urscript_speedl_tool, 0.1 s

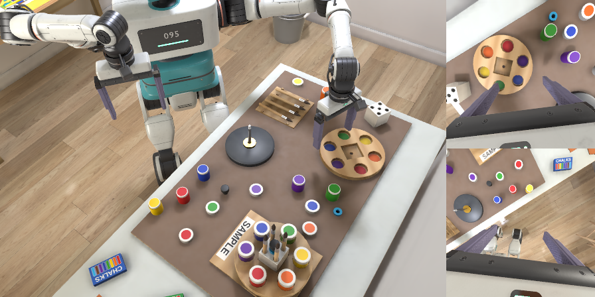R -282 734 724, 0 100 0, -97 0 -22, 128. L 291 930 762, 3 100 -5, -84 0 -54, 121. Base. Camera 1790, -5 79 61, 100 6 0

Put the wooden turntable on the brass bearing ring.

speedl(in_tool([0.000, 0.000, 0.000, 0.00, 0.00, 0.00]), a=5) # right
rq_move(0) # right
speedl(in_tool([0.122, -0.147, 0.093, -0.07, -0.16, -0.27]), a=5) # left
rq_move(14) # left
set_base([0.000, 0.000, 0.00])
